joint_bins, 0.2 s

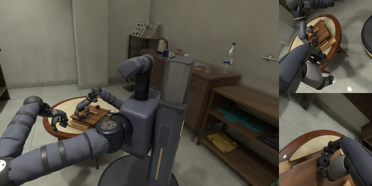R joints 42 20 -33 109 46 -92 3, 525 -64 553, 0 0 -100, 70 72 0, 28, tips 15 26 124, 24 68 125, 6 69 125, -10 42 56, -22 42 51. L joints 85 64 -73 116 113 -71 -34, 432 183 647, 0 0 -100, -10 99 0, 36, tips 15 -21 124, 21 -72 126, 4 -72 126, -12 -73 122, -28 -75 109. Torso joints 284. Base. Camera -225 621 1199, 38 -83 -41, -89 -45 9

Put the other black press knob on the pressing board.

127 127 128 130 122 127 136 34 128 128 128 128 128 128 129 128 129 128 129 127 128 128 128 128 128 128 128 128 128 128 96 128 128 128 128 128 128 128 128 128 128 128 128 128 128 128 128 128 128 128
